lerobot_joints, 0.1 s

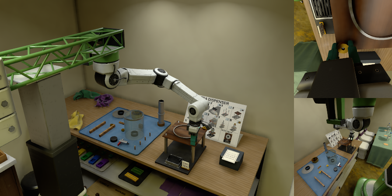R joints 17 78 108 83 -80 -71 161, 569 -432 170, 0 0 -100, 99 11 0, 27. Torso joints 612. Base. Camera -685 -869 1073, 77 47 -42, 51 -86 -2
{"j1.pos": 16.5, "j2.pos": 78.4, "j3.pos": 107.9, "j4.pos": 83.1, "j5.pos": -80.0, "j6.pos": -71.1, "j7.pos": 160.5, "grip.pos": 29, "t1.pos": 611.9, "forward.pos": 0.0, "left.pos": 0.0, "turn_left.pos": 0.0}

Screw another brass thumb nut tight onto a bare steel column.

{"j1.pos": 16.6, "j2.pos": 78.4, "j3.pos": 107.9, "j4.pos": 82.8, "j5.pos": -80.1, "j6.pos": -71.1, "j7.pos": 160.7, "grip.pos": 45, "t1.pos": 611.8, "forward.pos": 0.0, "left.pos": 0.0, "turn_left.pos": 0.0}
